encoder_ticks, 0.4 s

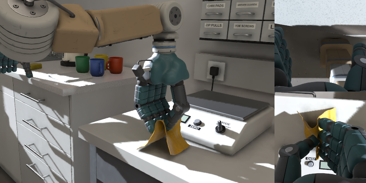R joints 30 53 60 -136 97 83, 518 -633 929, 1 -6 -100, 14 99 -6, 0, tips 0 -14 180, 43 7 184, 14 7 184, -14 7 184, -43 7 183. L joints 50 14 60 16 -108 98, 653 241 942, 0 0 -100, 0 -100 0, 156, tips 0 97 180, 43 -93 183, 14 -93 183, -14 -93 183, -43 -93 183. Torso joints 588. Camera -77 -928 1172, 81 53 -24, 55 -84 3
2384,2651,2734,500,3155,2992,0,0,-14,180,43,7,184,14,7,184,-14,7,184,-43,7,183,2619,2204,2731,2227,816,3163,156,0,97,180,43,-93,183,14,-93,183,-14,-93,183,-43,-93,183,588

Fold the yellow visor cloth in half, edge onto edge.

2391,2676,2762,444,3176,2959,0,0,7,171,43,-2,180,14,-2,180,-14,-2,180,-43,-2,180,2620,2204,2731,2227,817,3163,156,0,97,180,43,-93,183,14,-93,183,-14,-93,183,-43,-93,183,588
